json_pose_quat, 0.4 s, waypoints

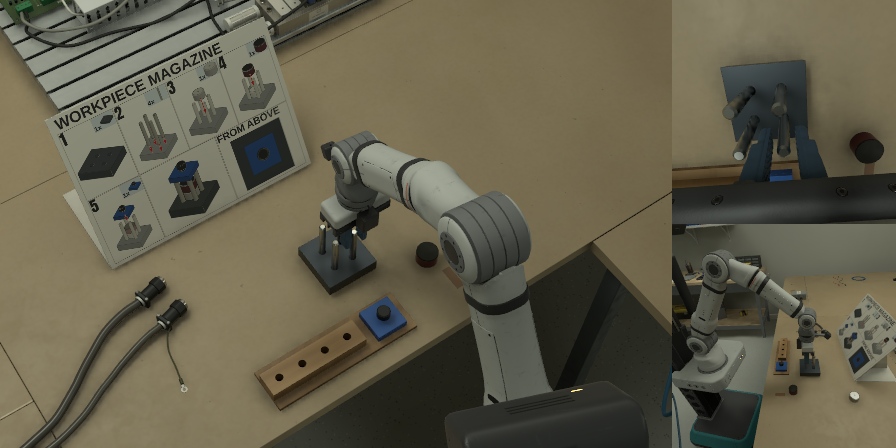R 580 21 90, 0 0 -100, 15 -99 0, 22. Camera -321 535 1702, 49 -26 -84, -44 -90 2
{"arm": {"position": [0.580, 0.021, 0.090], "rotation": [0.000, -0.997, -0.076, 0.000], "gripper": 0.022}}

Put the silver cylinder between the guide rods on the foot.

{"arm": {"position": [0.580, 0.021, 0.096], "rotation": [0.001, -0.997, -0.076, 0.000]}}
